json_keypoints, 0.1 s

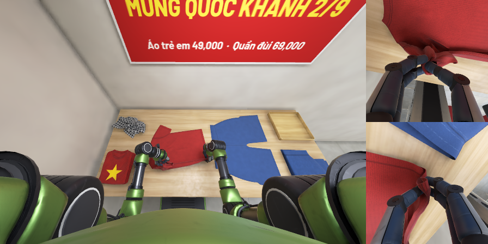R 362 -186 852, -32 -5 -95, -81 -50 30, 0, tips 0 -6 145, 12 3 147, -12 3 147. L 321 142 918, -14 -2 -99, 19 -98 0, 0, tips 0 5 141, 12 -7 144, -12 -6 144. Base. Head 0 57. Camera 101 0 1788, 54 0 -84, 0 -100 0
{"right": {"points": [400.3, -179.6, 965.9, 369.8, -180.5, 849.5, 353.6, -190.5, 855.5], "thumb": [0.0, -6.3, 145.5], "index": [11.5, 3.1, 147.0], "middle": [-11.5, 2.8, 147.0]}, "left": {"points": [336.9, 144.5, 1036.5, 322.5, 131.8, 917.6, 318.7, 151.4, 917.6], "thumb": [0.0, 4.6, 140.6], "index": [11.5, -6.7, 144.3], "middle": [-11.5, -5.9, 144.0]}, "base": [0.0, 0.0, 0.000], "head": [0.000, 1.001]}

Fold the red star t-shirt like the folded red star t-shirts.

{"right": {"points": [421.4, -176.8, 956.4, 374.8, -179.7, 845.3, 359.7, -189.7, 853.8], "thumb": [0.0, 26.0, 123.6], "index": [11.5, -23.9, 130.7], "middle": [-11.5, -23.6, 130.8]}, "left": {"points": [364.6, 149.5, 1020.0, 343.9, 135.6, 902.2, 340.1, 155.3, 902.3], "thumb": [0.0, -15.4, 128.5], "index": [11.5, 11.9, 135.1], "middle": [-11.5, 11.8, 134.5]}, "base": [0.1, 0.0, 0.000]}
